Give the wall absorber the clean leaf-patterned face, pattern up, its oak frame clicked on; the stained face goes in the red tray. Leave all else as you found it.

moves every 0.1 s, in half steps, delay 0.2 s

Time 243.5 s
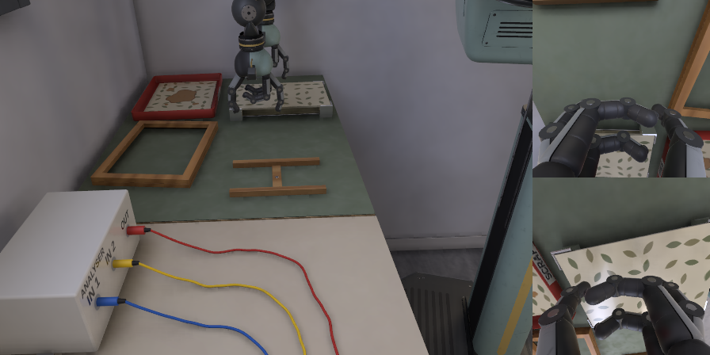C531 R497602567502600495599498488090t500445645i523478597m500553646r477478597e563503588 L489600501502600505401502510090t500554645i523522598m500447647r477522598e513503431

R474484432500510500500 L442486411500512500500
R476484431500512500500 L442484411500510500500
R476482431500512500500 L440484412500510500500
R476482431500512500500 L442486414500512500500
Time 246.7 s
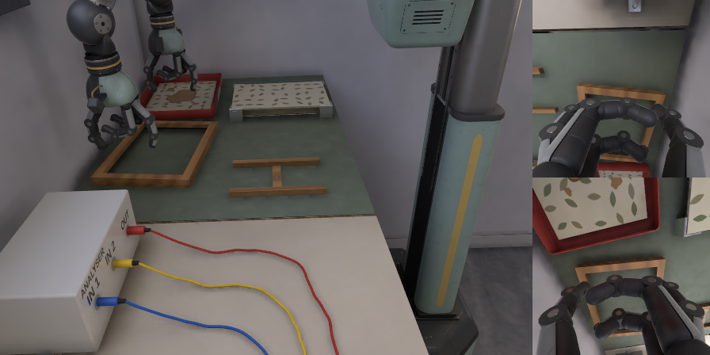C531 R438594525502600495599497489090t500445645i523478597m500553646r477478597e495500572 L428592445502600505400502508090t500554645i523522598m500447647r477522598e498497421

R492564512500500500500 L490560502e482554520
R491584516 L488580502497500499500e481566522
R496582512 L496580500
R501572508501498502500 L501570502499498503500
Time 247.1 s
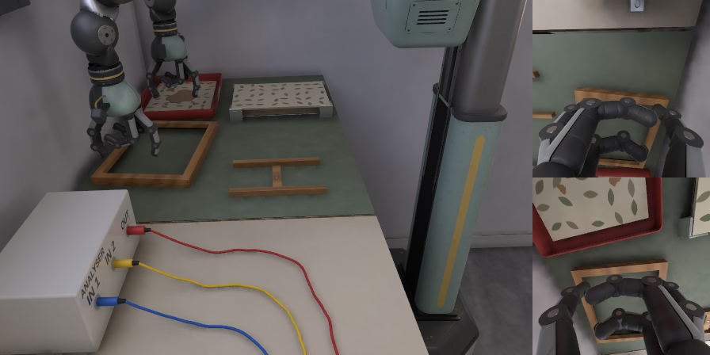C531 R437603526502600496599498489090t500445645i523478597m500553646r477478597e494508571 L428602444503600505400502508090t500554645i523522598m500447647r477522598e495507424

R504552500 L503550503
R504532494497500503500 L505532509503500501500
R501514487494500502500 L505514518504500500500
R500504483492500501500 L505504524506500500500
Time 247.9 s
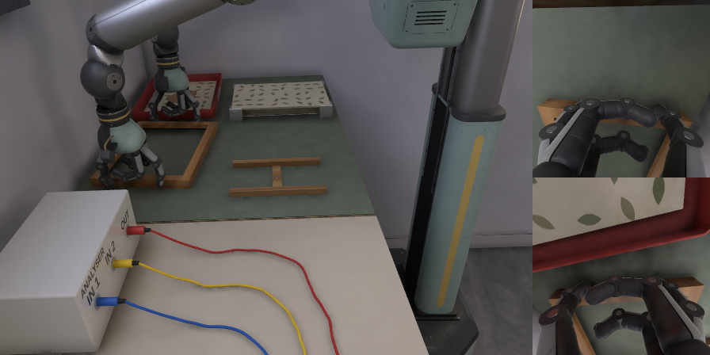C531 R436619525501600492599498489090t500445645i523478597m500553646r477478597e494517570 L427617446502600508400502507090t500554645i523522598m500447647r477522598e494515425

hold
hold
R504490481 L504490522
R505480479 L505480524
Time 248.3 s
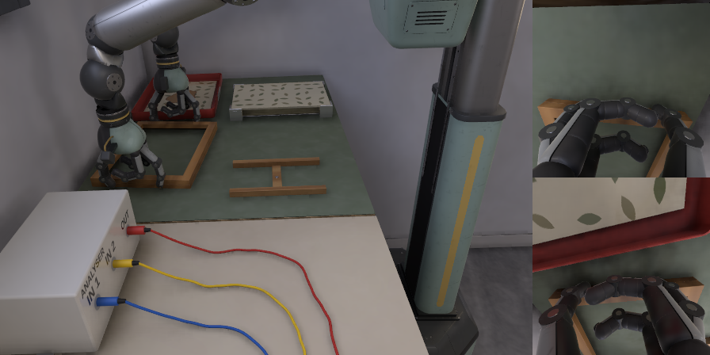C531 R436619525501600492599498489090t500445645i523478597m500553646r477478597e494517570 L427617446503600508400502507090t500555645i523522598m500447647r477522598e494516426

R510462477496502501500 L505462524504502500500
R519448476496506501500 L505448524504506500500
R541444472496514500500 L507444525504512500500
R562446466496522500500 L507448525504520499500
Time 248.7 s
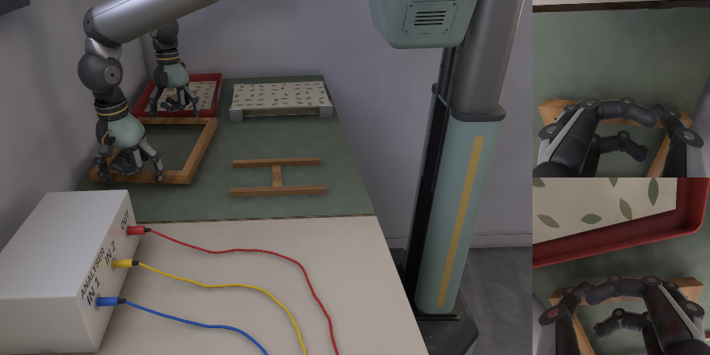C531 R437613525500600492599499488090t500445645i523478597m500553646r477478597e494513572 L427611446502600508400502509090t500555645i523522598m500447647r477522598e495511424

R577456460496530500500 L508460527504528499500
R584464457494534500500e505488530 L507468529504532500500
R588470451494536502500 L511474530504534499500e495494519
R588472449496536501500 L515476533504534499500
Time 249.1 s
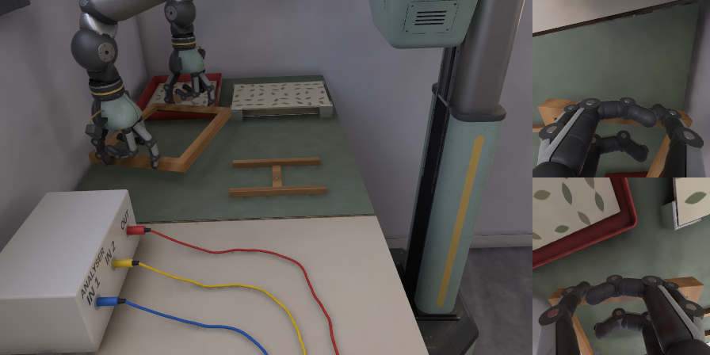C531 R453605521499600492595499468090t500445645i523478597m500553646r477478597e495509583 L427603446504600507404502529090t500555645i523522598m500447647r477522598e495505425

R584472446496536500500e500490494 L516478537506534498500
R581472443494536500500e500478483 L519478538504534499500
R573472444494534502500e500474477 L521480539503532497500
R565474447494532502500e500470466 L524482540505530496500
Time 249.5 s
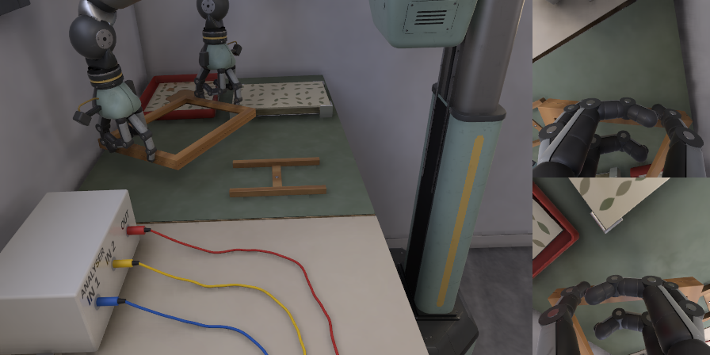C531 R472601514497600493583499445090t500445645i523478597m500552646r477478597e496505585 L428598448505600506415501553090t500555645i523522598m500447647r477522598e495502427

R547478454494526502500e499476470 L522486536505522496500
R525482465496516501500 L520492531503514497500
R505486474496508501500 L519496527
hold
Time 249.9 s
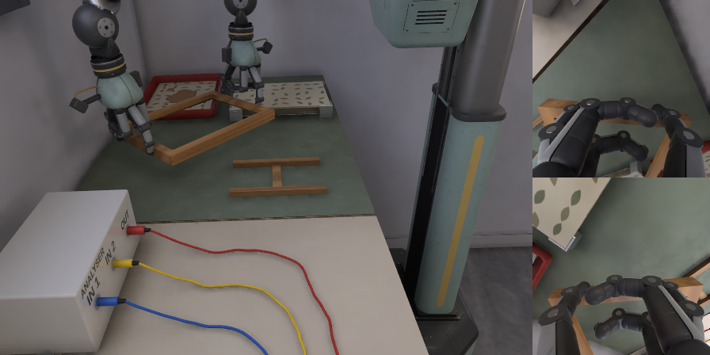C531 R485598508496600494572499431090t500445645i523478597m500552647r477478597e496501581 L430595451507600505426502567090t500554645i523522598m500447647r477522598e495499429

R489492483495502504500
hold
hold
hold
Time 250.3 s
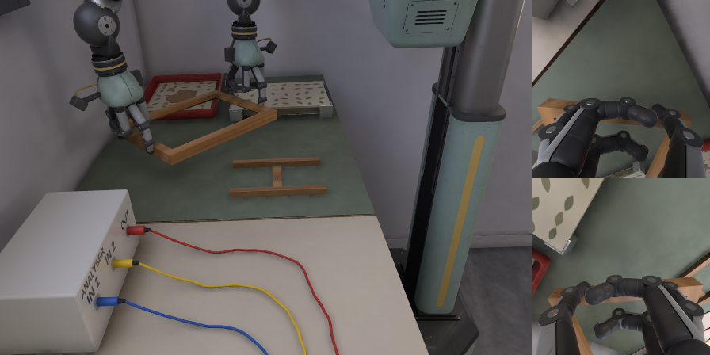C531 R486598508496600494571499430090t500445645i523478597m500552647r477478597e496501581 L430595451506600504427502568090t500554645i523522598m500447647r477522598e495498429

B498501494
B495502484
L518500523 B491503473
B487504463
B483506452
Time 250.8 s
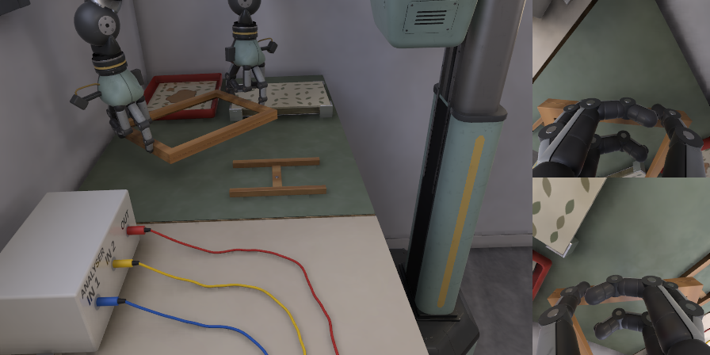C531 R487598510496600494569499428090t500445645i523478597m500552647r477478597e501501584 L429595456507600504429502570090t500554645i523522598m500446647r477522598e494498432

B481507444
B479508436
B477509430
B475510425
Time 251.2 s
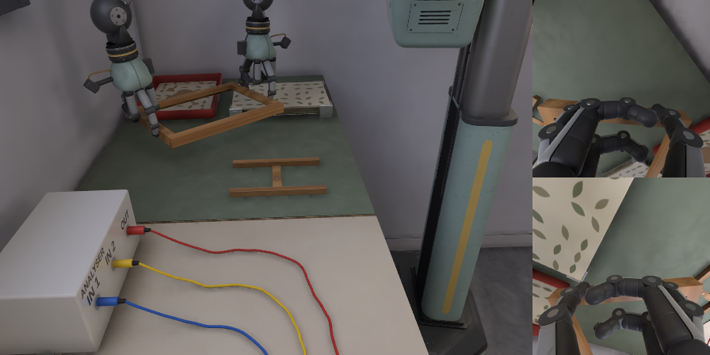C531 R496598524495600495557499418090t500444645i523478597m500552647r477478597e523501596 L431595479507600503441502581090t500554645i523522598m500446647r477522598e490498447

B474510424
B474510424
B474510423
R481490491 B476510426
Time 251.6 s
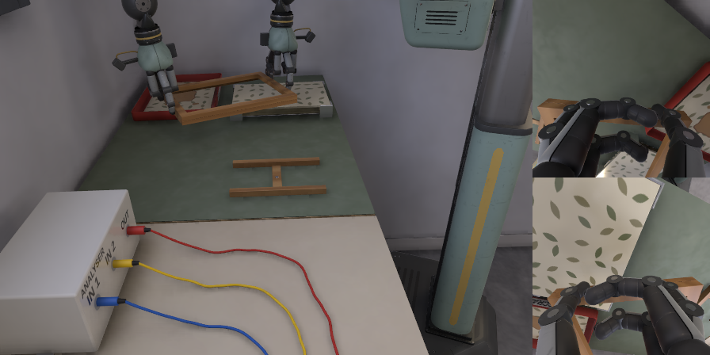C531 R512598542494600496537499407090t500444645i523478597m500552647r477478597e555501605 L439595513508600501461502592090t500554645i523522598m500446647r477522598e489498468

B477509430
B479508437
B481507443
B484506453
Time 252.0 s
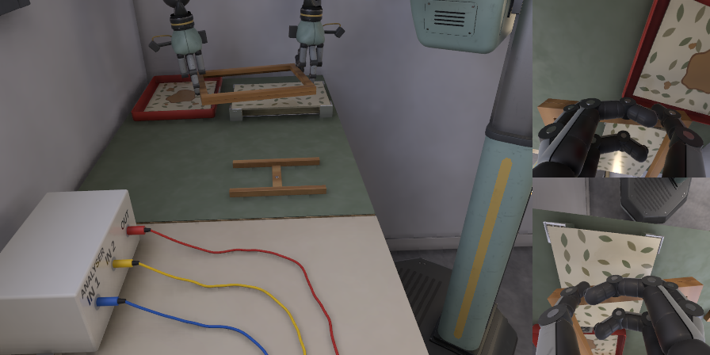C531 R532598555493600497516499401090t500444645i523478597m500552647r477478597e587501607 L453595543508600500482502598090t500554645i523522598m500446647r477522598e493498488

B487505462
B491503472
B494502483
hold
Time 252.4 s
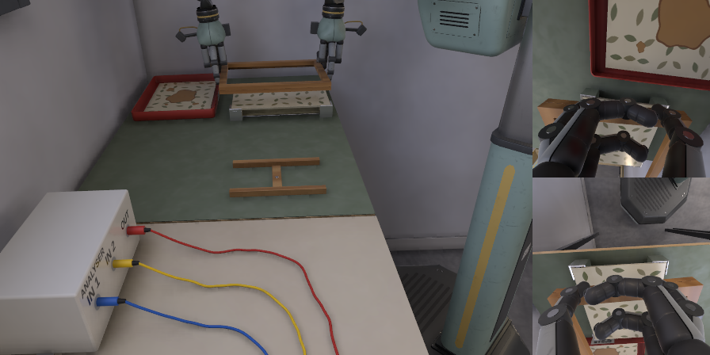C531 R545598560492600498502499400090t500444645i523478597m500552647r477478597e604501605 L466595559508600499495502600090t500554645i523522598m500446647r477522598e497499498

hold
hold
hold
hold
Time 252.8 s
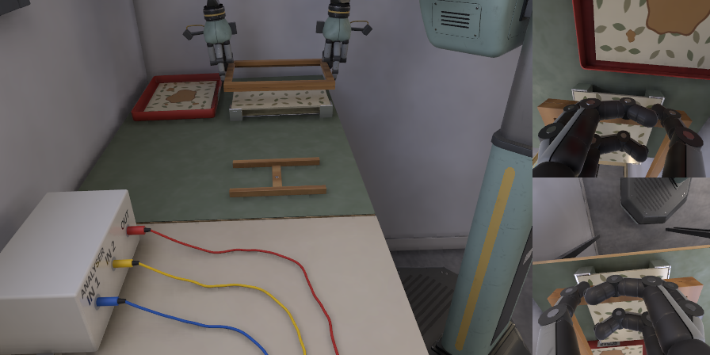C531 R547598561493600499500499400090t500444645i523478597m500552647r477478597e606501605 L467595561508600498497502600090t500554645i523522598m500446647r477522598e497499499

R477492497 L524500504
R474496500 L521504507500500496500
R473500501 L520508509
R474500500 L520512509
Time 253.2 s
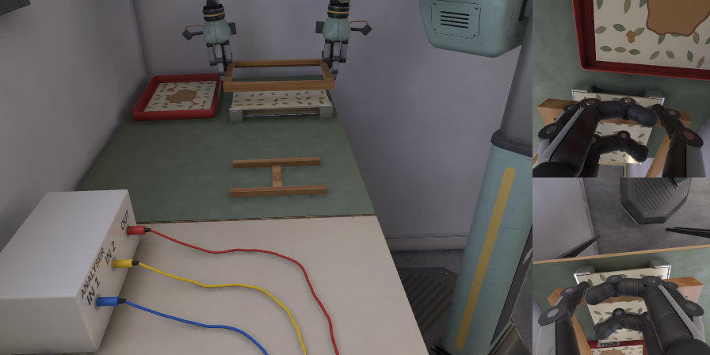C531 R546598561492600499500499400090t500444645i523478597m500552647r477478597e605501604 L467595561508600498497502600090t500554645i523522598m500446647r477522598e497499499

R477498499499502506500 L524510506e501524512
R479496497 Le500522509
L528502501
hold
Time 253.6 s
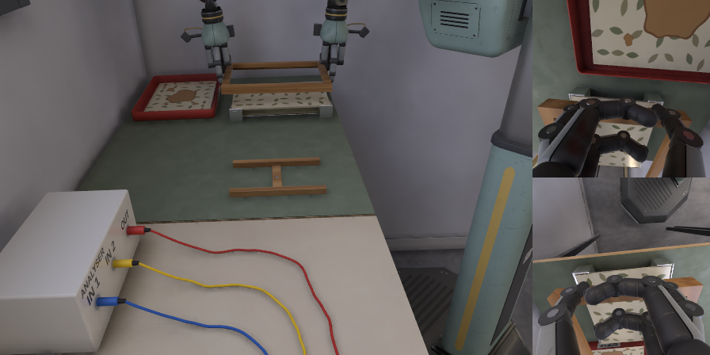C531 R545600561492600499499499400090t500444645i523478597m500552647r477478597e605502604 L466597562508600498498502600090t500554645i523522598m500446647r477522598e497502500

R481492498
hold
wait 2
R484500497 L530510502
R486510498 L532522501
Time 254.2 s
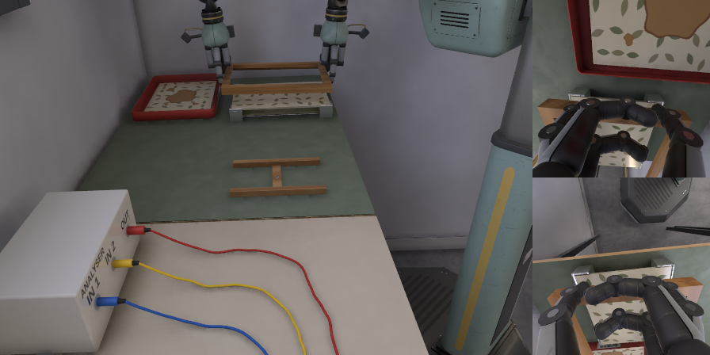C531 R545600561492600499500499400090t500444645i523478597m500552647r477478597e605502604 L466597562508600498498502600090t500554645i523522598m500446647r477522598e497502500

R490520498 L537534501
R492526499 L537542501
R489526500499500506500 L535540500
R486522498 L532532501500498496500
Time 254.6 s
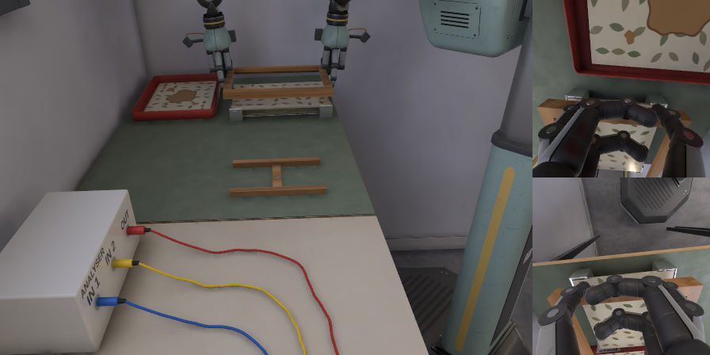C531 R547605561492600499500499400090t500444645i523478597m500552647r477478597e605506605 L467603561508600498498502600090t500554645i523522598m500446647r477522598e496506500

R483516499 L530526502
R478512499 L531520503
R473508497 L534516502
R469504497 L539514502
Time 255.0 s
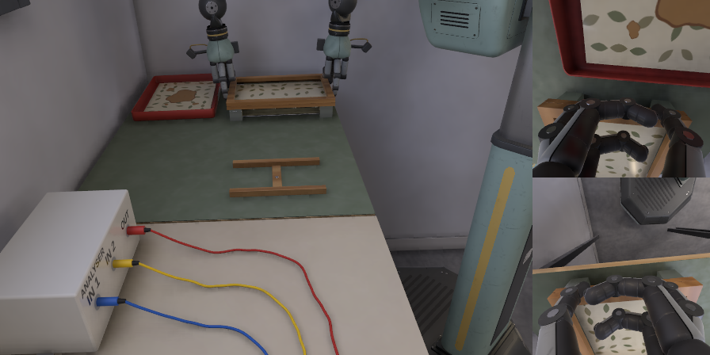C531 R548611561492600498500498400090t500444645i523478597m500552647r477478597e605510605 L468609561508600498497502600090t500554645i523522598m500446647r477522598e496509500

R466504498499502506500 L540516502
R466506498 L541520505
R466506498 L540520504
R469504497 L538516503
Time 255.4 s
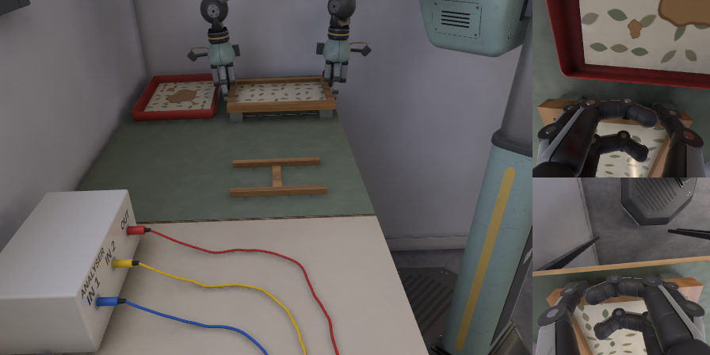C531 R548613561493600498501498400090t500444644i523478597m500552646r477478597e604511605 L468611561506600498497502600090t500555645i523522598m500447646r477522598e496510500

R472498499 L535510504
R477492499 L531504505
R479490497 L529500504
R481488498 L527498503
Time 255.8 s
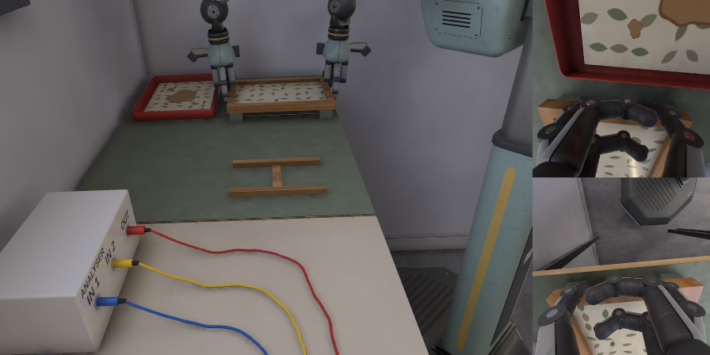C531 R548613561493600498501498400090t500444644i523478597m500552646r477478597e604511605 L468611561507600498497502600090t500554645i523522598m500446646r477522598e496510501

R481488498 L527496503
hold
hold
L525500502
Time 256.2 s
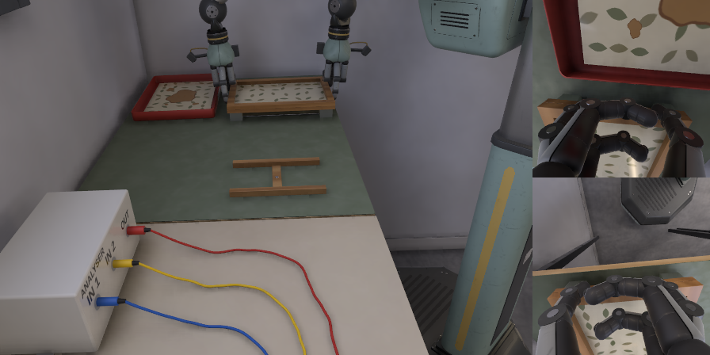C531 R548612561493600499500499400090t500444645i523478597m500552647r477478597e604511605 L468611561508600498497502600090t500554645i523522598m500447647r477522598e496509500

R484492497
R488494497498502504500 L519502502499498497500
R496494498498502499500 L512504503500498500500
R503496497499500497500 L504504502501500503500
R512496499500500496500 L496502500500500504500
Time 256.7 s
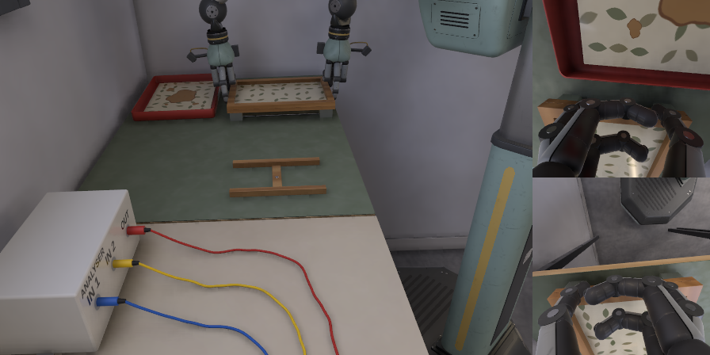C531 R548612561493600498500498400090t500444645i523478597m500552647r477478597e604511605 L468611561508600498497502600090t500554645i523522598m500446647r477522598e496510500

R515496500 L492500499500498504500e509516510
R513498501501500498500 L492498499500498504500e503518508
R509498500501500498500 Le504512506
hold
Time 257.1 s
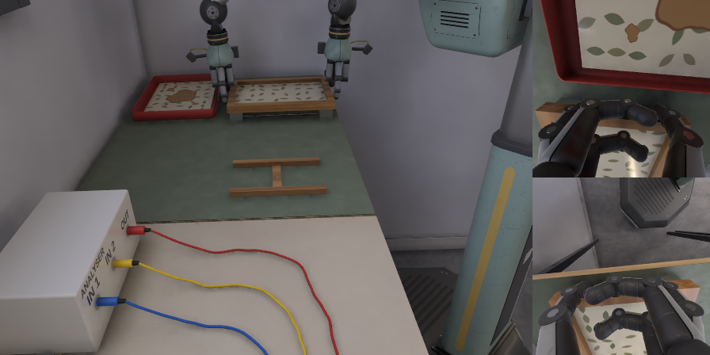C531 R550612561495600498500498400090t500445645i523478597m500552647r477478597e604510605 L466611562505600499497501600090t500554645i523522598m500447647r477522598e496511501

R504500500
hold
L503498499
hold
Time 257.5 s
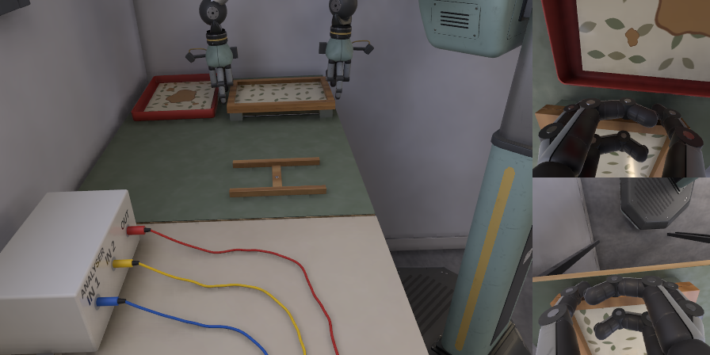C531 R550612561496600498500498400090t500445645i523478597m500552647r477478597e604510605 L466611562504600499496501600090t500554645i523522598m500447647r477522598e496511500

hold
R503494499 L503492499
R503486499 L503484497
R503470499 L505470498
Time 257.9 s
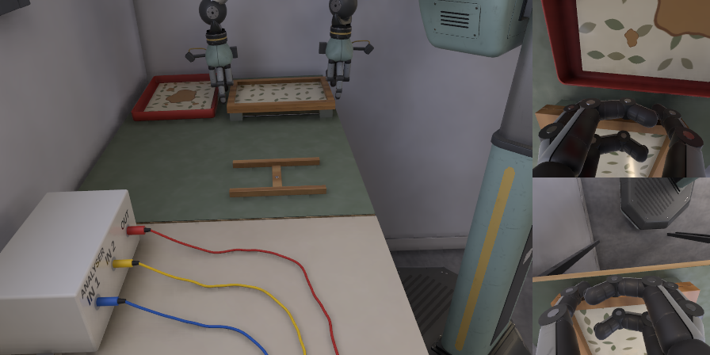C531 R550612561496600498500498400090t500445645i523478597m500552647r477478597e605510605 L466611562504600499496502600090t500554645i523522598m500447647r477522598e496511501

R505454498 L506456496
R510442493e506452496 L510440491
R515430487e507432490 L515428487
R518426484e512438492 L516424483
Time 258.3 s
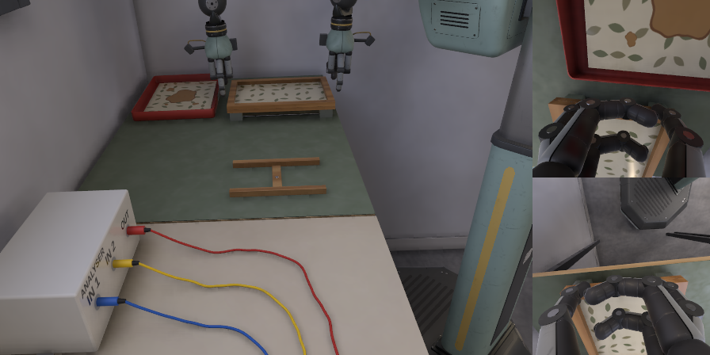C531 R551602560496600498500498400090t500445645i523478597m500552647r477478597e606503605 L467602561504600499496501600090t500554645i523522598m500447647r477522598e495505498

R518424484e516444494 L516424483
R515440487e512444488 L515438487
R510458491e508454486 L513458490
R509476495 L508476492
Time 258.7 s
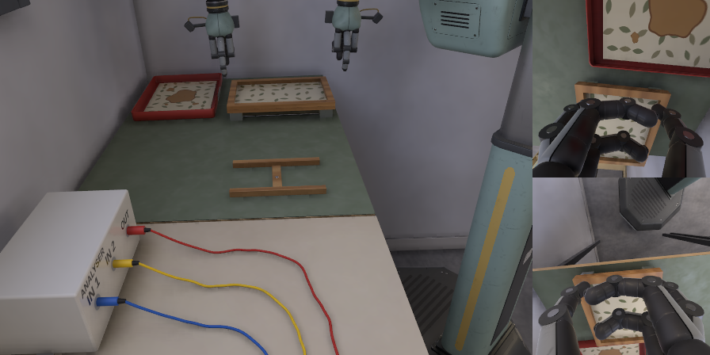C531 R554587557496600498500498400090t500445645i523478597m500552647r477478597e609489603 L469587558504600499496501600090t500554645i523522598m500447647r477522598e494496492

R503490497 L503490497
hold
hold
hold
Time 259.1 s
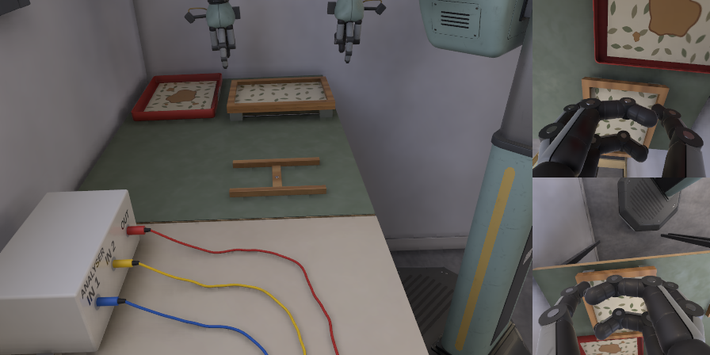C531 R554584556496600498500498400090t500445645i523478597m500552647r477478597e610486602 L470584557504600499496501600090t500554645i523522598m500447647r477522598e494494491

hold
hold
L505498498
hold
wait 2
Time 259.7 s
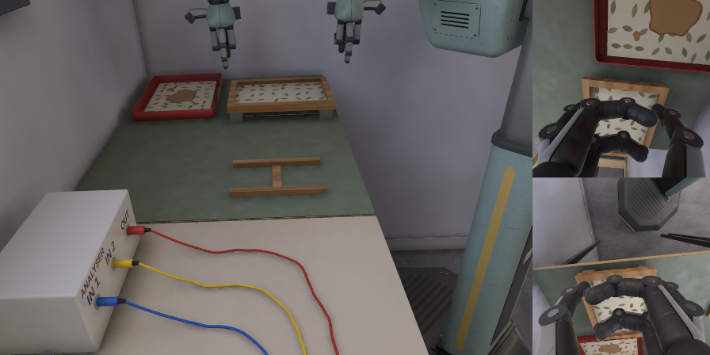C531 R554584556496600498500498400090t500445645i523478597m500552647r477478597e610486602 L470584557504600499496502600090t500554645i523522598m500447647r477522598e494494490

hold
hold
hold
hold
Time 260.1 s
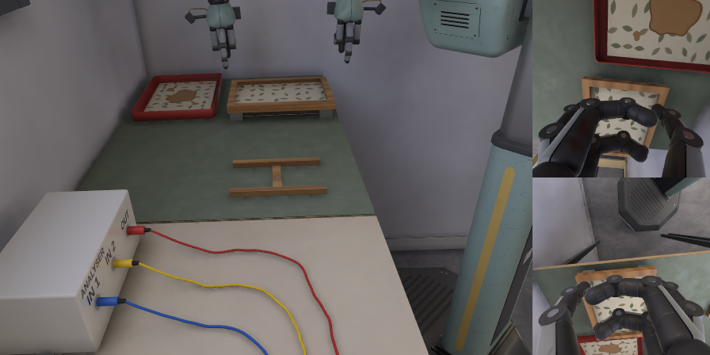C531 R554584556496600498500498400090t500445645i523478597m500552647r477478597e610486602 L470584557504600499496501600090t500554645i523522598m500447647r477522598e494494490

hold
hold
hold
hold
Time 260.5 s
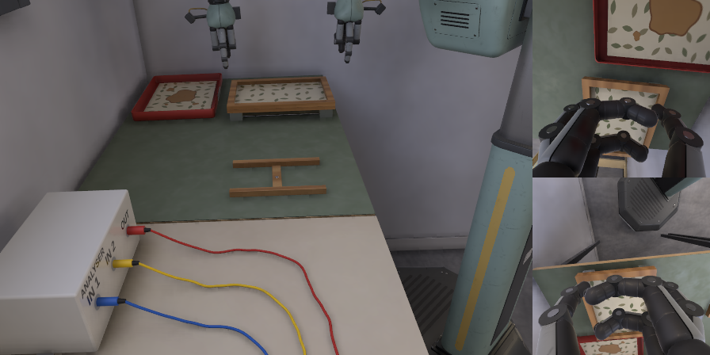C531 R554584556496600498500498400090t500445645i523478597m500552647r477478597e610486602 L470584557504600499496501600090t500554645i523522598m500447647r477522598e494494490

done
